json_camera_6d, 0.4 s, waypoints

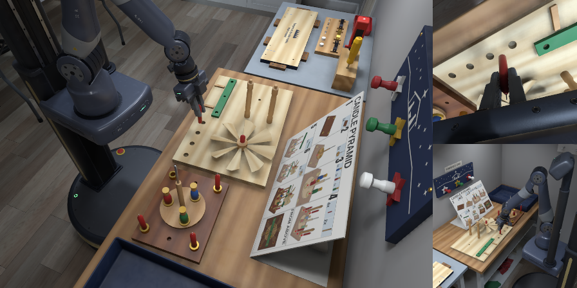R -53 -107 971, 23 72 65, 51 -66 55, 13. Base. Camera 774, 0 -64 -77
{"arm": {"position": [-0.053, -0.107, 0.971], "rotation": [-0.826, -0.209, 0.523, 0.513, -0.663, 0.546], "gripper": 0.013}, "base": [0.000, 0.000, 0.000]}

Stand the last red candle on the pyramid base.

{"arm": {"position": [-0.108, -0.012, 0.860], "rotation": [-0.833, -0.208, 0.512, 0.505, -0.665, 0.551], "gripper": 0.007}, "base": [0.000, 0.000, 0.000]}
